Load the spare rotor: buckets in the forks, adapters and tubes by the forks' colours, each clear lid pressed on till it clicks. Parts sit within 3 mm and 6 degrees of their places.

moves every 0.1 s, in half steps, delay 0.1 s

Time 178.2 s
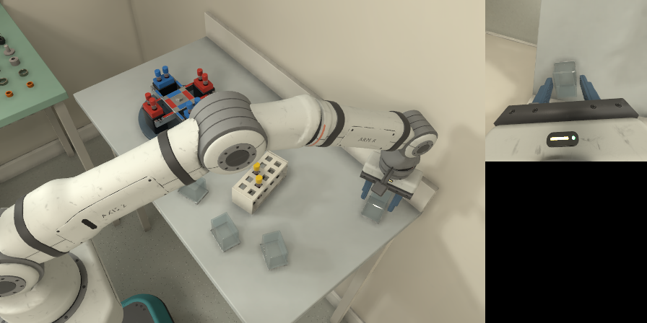C552 R577699375500600500416500554044e493609349

hold
hold
hold
R500484500
R498468499
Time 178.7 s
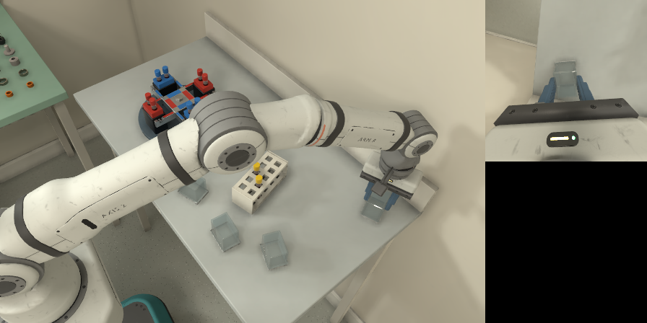C552 R577698375500600500416500554039e493608349

R497440501
R493420502
R487402506
R476398512500502500500
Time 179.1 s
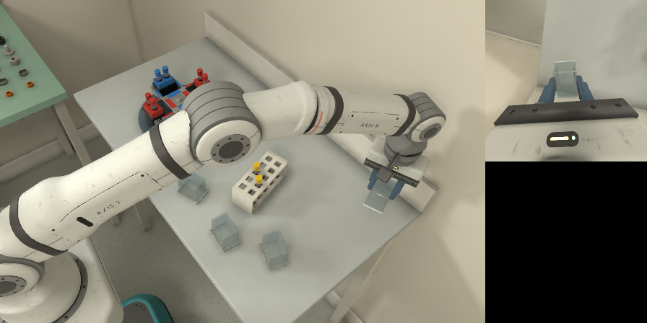C552 R576683376500600500416500554039e490601348

R457402524500504500500
R435414536500506500500
R410440552500508500500
R392470560500510500500
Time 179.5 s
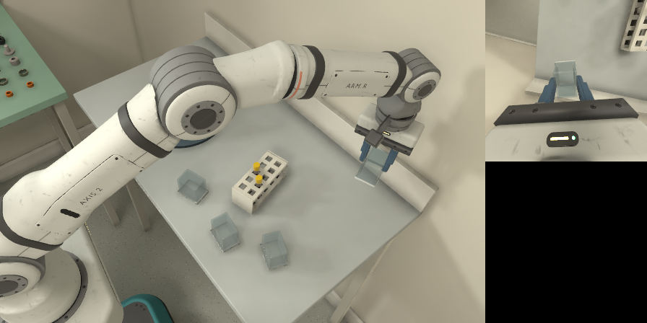C552 R563665383501600500418500557039e478585350

R381490567499510502500
R380494568499512502500
R380494568501512503500
R380494568502512501500
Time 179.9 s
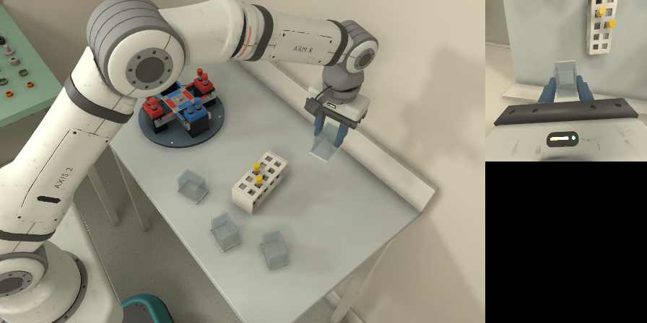C552 R539664397500600500423500564039e463572354

R379494568502510501500
R379494568500510500500
R380494568499510502500
R380496568499512502500
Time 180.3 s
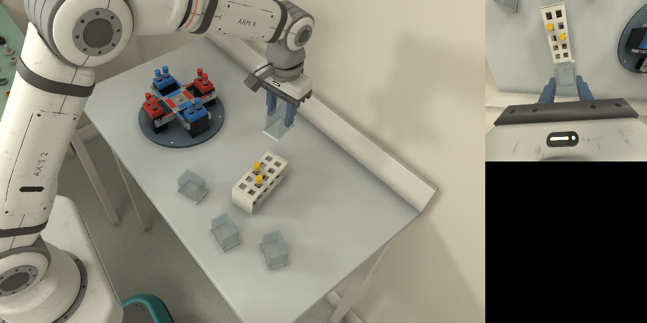C552 R514663411501600500428501570039e448564357

R380496568501512503500
R380494568502512501500
R380494568502510501500
R381496567499510502500
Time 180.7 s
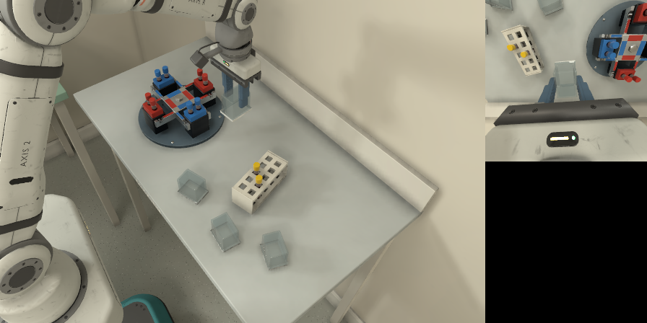C552 R489662425501600500434500575039e437561360

R391502562499510502500
R405510554500508500500
R437524536502506501500
R467532520
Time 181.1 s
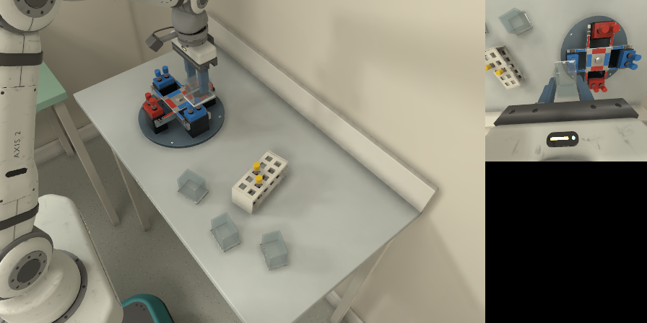C552 R470664436501600500439501579039e429560365

R491526507
R497512501
hold
hold
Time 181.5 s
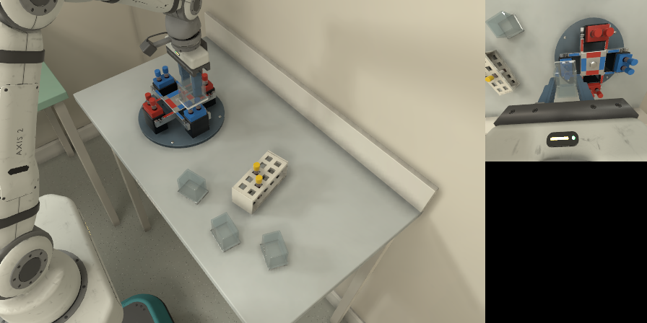C552 R468668437500600500439500579039e430561366

hold
R500506500
R499514502500502500500
R499526502
R499534502
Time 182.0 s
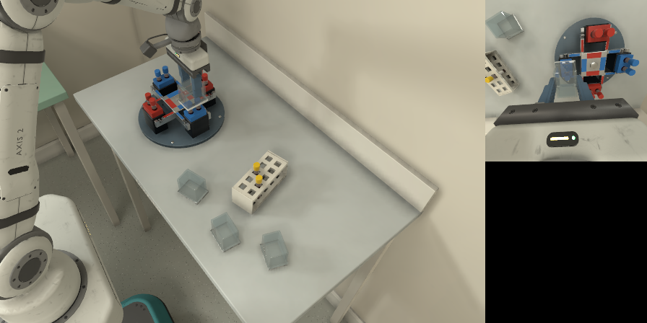C552 R468670437500600500440500580039e430562368

R500536500
R500530500
R500518500
R500508500
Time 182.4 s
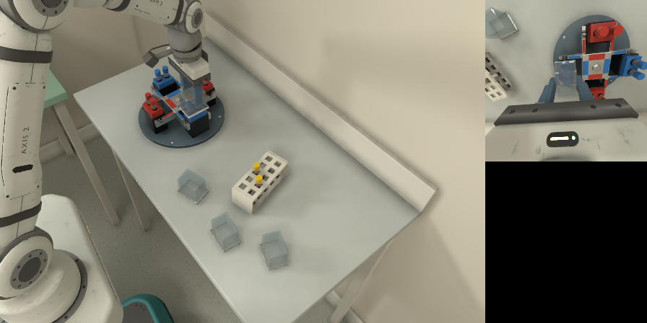C552 R468676437500600500440500580039e432564370

hold
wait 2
R500500500
R500502500
R502506501
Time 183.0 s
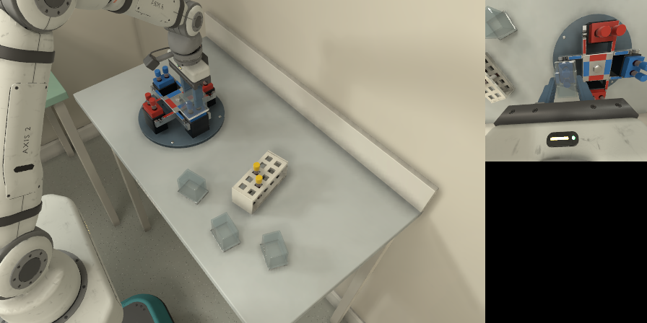C552 R468677437500600500440500580039e432564370

R502508501
R500510500
R499512497
R500512500
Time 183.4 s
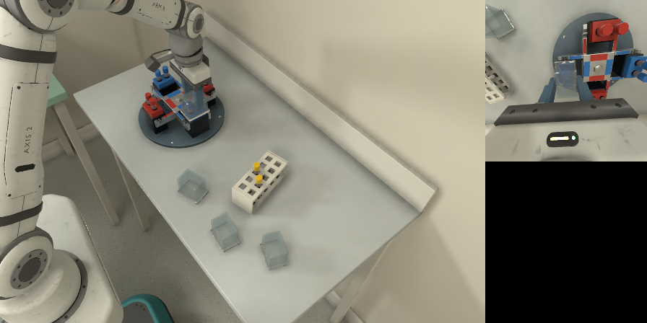C552 R468679437500600500440500580039e432565371

R500512500
R500510500
R500510500
R500510500
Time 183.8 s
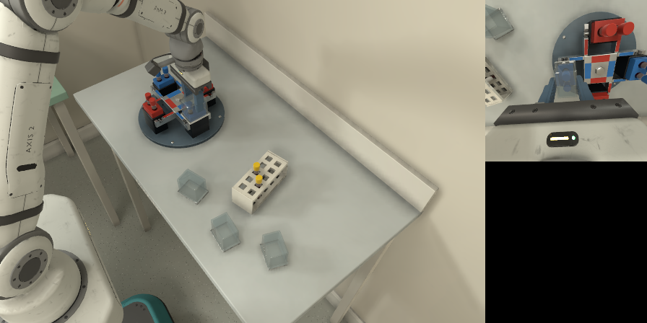C552 R468681437500600500440500580039e433566372

R500512500
R500518500
R500522500
R500526500
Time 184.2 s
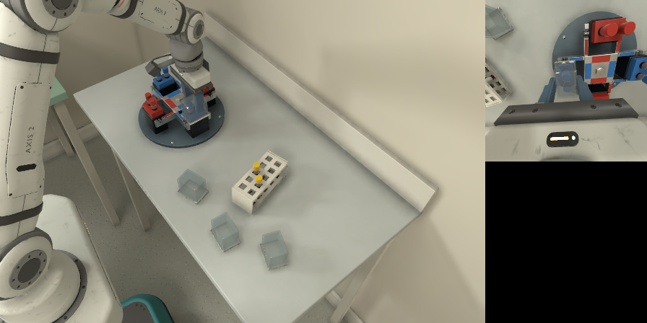C552 R468682437500600501440500580039e433566373

R500532500
R500534500
R501502503
R500502500
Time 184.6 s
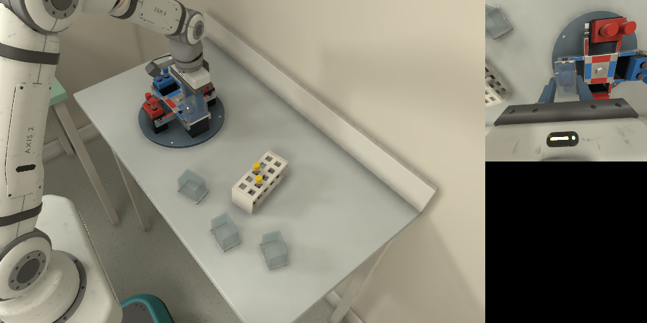C552 R468682437501600501440500580039e433566373

R500502500
hold
hold
hold
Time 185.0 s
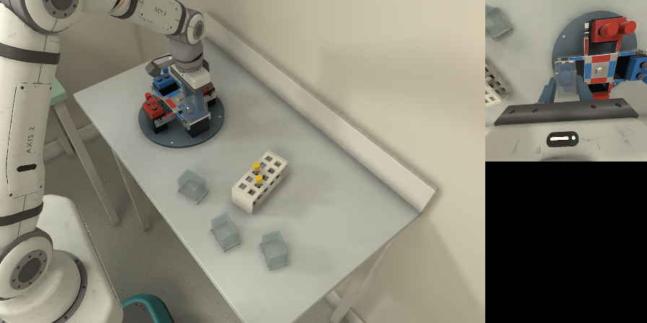C552 R468682438500600501440500580039e433566372

R500500500
hold
hold
hold
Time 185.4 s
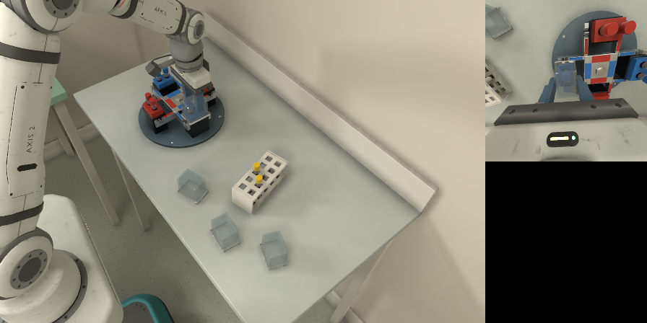C552 R468682438500600500440500580039e433566372

R500500500500500500513
hold
hold
hold
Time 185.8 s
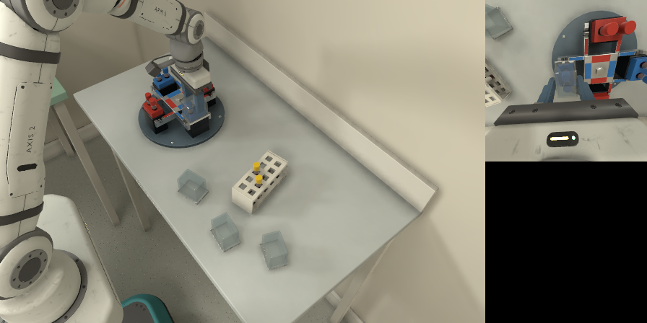C552 R468682438500600500440500580051e433566372

hold
hold
R498488499
R500472496499498502508
R505450487499494502500
